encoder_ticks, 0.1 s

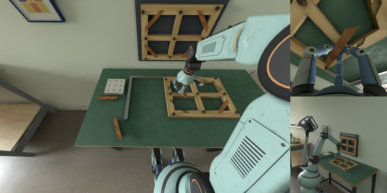R joints 1 11 105 2 53 -114, 433 -6 68, -1 2 -100, -37 93 2, 15, tips 0 -22 146, 9 9 142, -8 9 142. Torso joints 183. Base. Camera 49 211 560, 55 1 -83, 1 -100 0
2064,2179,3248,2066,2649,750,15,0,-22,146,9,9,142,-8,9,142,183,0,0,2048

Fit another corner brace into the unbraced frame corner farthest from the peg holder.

2151,2218,3187,2077,2673,595,0,0,-11,142,6,3,140,-6,3,140,183,0,0,2048
